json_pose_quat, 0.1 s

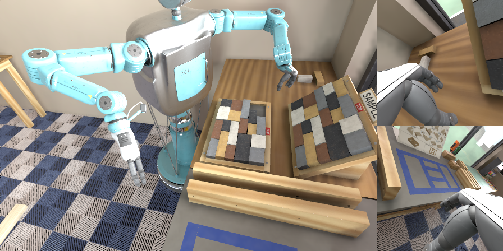R 380 -475 164, 0 0 -100, 91 -42 0, 96, tips 15 -12 123, 21 106 124, 4 106 125. L 446 351 76, -14 -9 -99, -20 -97 12, 59, tips 15 -10 124, 21 -84 125, 5 -84 125. Base. Camera 840 -612 715, -58 46 -67, 69 72 -10
{"right": {"position": [0.380, -0.475, 0.164], "rotation": [0.002, 0.843, 0.537, 0.000], "gripper": 0.096, "thumb": [0.015, -0.012, 0.123], "index": [0.021, 0.106, 0.124], "middle": [0.004, 0.106, 0.125]}, "left": {"position": [0.446, 0.351, 0.076], "rotation": [0.054, 0.991, -0.103, -0.066], "gripper": 0.059, "thumb": [0.015, -0.010, 0.124], "index": [0.021, -0.084, 0.125], "middle": [0.005, -0.084, 0.125]}, "base": [0.000, 0.000, 0.000]}

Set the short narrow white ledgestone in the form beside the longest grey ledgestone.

{"left": {"position": [0.442, 0.407, 0.076], "rotation": [0.036, 0.997, -0.023, -0.058], "gripper": 0.058, "index": [0.021, -0.083, 0.125], "middle": [0.004, -0.084, 0.125]}}
